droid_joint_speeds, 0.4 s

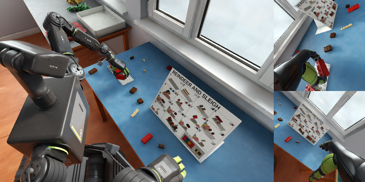R joints 108 72 -69 121 103 -84 19, 380 -243 337, 0 0 -100, 83 56 0, 96, tips 15 -12 123, 21 106 124, 4 106 125, -13 107 122, -28 104 102. L joints 40 124 -82 122 -39 16 119, 249 476 75, 1 1 -100, -95 32 0, 57, tips 15 -10 124, 23 -82 125, 6 -82 125, -10 -42 56, -22 -42 51. Torso joints 326. Base. Camera 316 -372 875, 3 66 -75, 100 -8 -2

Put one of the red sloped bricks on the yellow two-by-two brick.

[0.00, 0.00, 0.00, 0.00, 0.00, 0.00, 0.00, 0.00, 0.000, 0.000, 0.000, 0.000, 0.000, 0.000, 0.000, 0.000, 0.000, 0.000, 0.000, 0.000, 0.000, 0.000, 0.000, -0.34, 0.11, 0.08, 0.02, 0.19, -0.45, 0.35, 0.56, 0.000, 0.000, 0.000, 0.000, 0.000, 0.000, 0.000, 0.000, 0.000, 0.000, 0.000, 0.000, 0.000, 0.000, 0.000, 0.000, 0.000, 0.000, 0.000]
